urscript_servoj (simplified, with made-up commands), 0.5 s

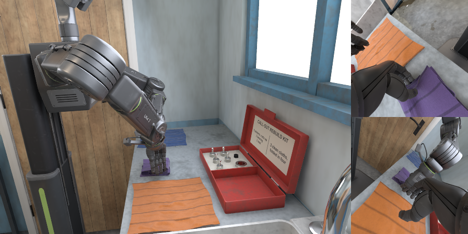R joints 102 61 -146 127 91 -17 -37, 322 -174 117, 0 0 -100, 8 100 0, 40, tips 13 13 105, 18 66 105, 3 65 106, -10 66 102, -23 67 92. L joints 61 12 -106 99 57 -65 4, 322 -41 29, 1 45 -89, 3 89 45, 18, tips 13 -24 104, 18 -55 105, 4 -55 105, -11 -55 102, -23 -56 92. Torso joints 816. Base. Camera 348 -926 514, 8 96 -28, 99 -9 -5
right: servoj([1.7795, 1.0720, -2.5442, 2.2213, 1.5904, -0.2964, -0.6467])
right: rq_move(128)
right: set_thumb([0.013, 0.013, 0.105])
right: set_index([0.018, 0.066, 0.105])
right: set_middle([0.003, 0.065, 0.106])
right: set_ring([-0.010, 0.066, 0.102])
right: set_little([-0.023, 0.067, 0.092])
left: servoj([1.0718, 0.2052, -1.8504, 1.7248, 0.9940, -1.1300, 0.0731])
left: rq_move(199)
left: set_thumb([0.013, -0.024, 0.104])
left: set_index([0.018, -0.055, 0.105])
left: set_middle([0.004, -0.055, 0.105])
left: set_ring([-0.011, -0.055, 0.102])
left: set_little([-0.023, -0.056, 0.092])
set_torso([0.816])
set_base([0.000, 0.000, 0.0000])

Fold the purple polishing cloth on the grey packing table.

right: servoj([1.7796, 1.0714, -2.5443, 2.2215, 1.5885, -0.2962, -0.6445])
right: set_little([-0.023, 0.068, 0.092])
left: servoj([1.0555, 0.3037, -1.7877, 1.8332, 0.9540, -0.9909, 0.0664])
left: rq_move(198)
left: set_index([0.018, -0.055, 0.106])
left: set_middle([0.004, -0.054, 0.105])
left: set_ring([-0.010, -0.054, 0.102])
set_base([0.000, 0.000, -0.0001])
